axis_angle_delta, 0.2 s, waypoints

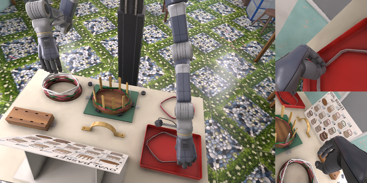R 430 -232 218, 0 0 -100, 87 49 0, 17, tips 15 31 124, 21 63 126, 4 63 125, -13 63 121, -28 66 109. L 672 364 23, 4 17 -98, -99 -13 -6, 0, tips 15 -39 124, 21 -52 126, 4 -52 125, -13 -47 121, -28 -49 110. Base. Camera 977 170 813, -63 -5 -77, -16 98 7

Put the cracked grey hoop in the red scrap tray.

right position: 0.0 0.0 0.0; rotation: 0.41 -0.19 -0.89 0.3; gripper: 1.6; thumb: 0.0 0.0 0.0; index: 0.0 0.0 0.0; ring: 0.0 -0.1 0.0; little: 0.0 0.0 0.0
left position: 0.0 0.1 -0.2; thumb: 0.0 0.1 0.0; index: 0.0 -0.1 0.0; middle: 0.0 -0.1 0.0; ring: 0.0 -0.1 0.0; little: 0.0 -0.1 0.0
base: 0.0 0.0 0.0
